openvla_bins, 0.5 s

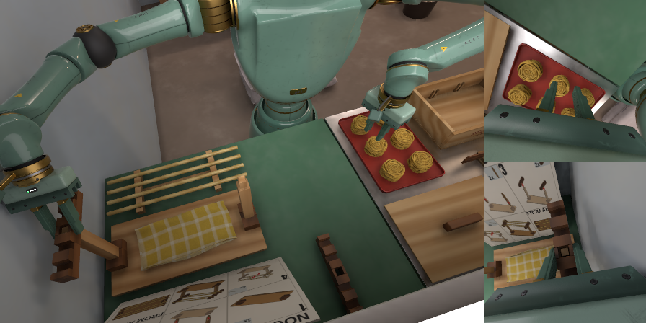R -349 137 530, 22 89 40, -96 28 -8, 30. L 370 -84 743, 8 55 83, -54 -68 50, 30. Base. Camera 731, -9 -53 -84

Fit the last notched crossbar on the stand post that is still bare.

127 127 126 128 127 129 106 128 128 128 128 128 128 71 128 128 128
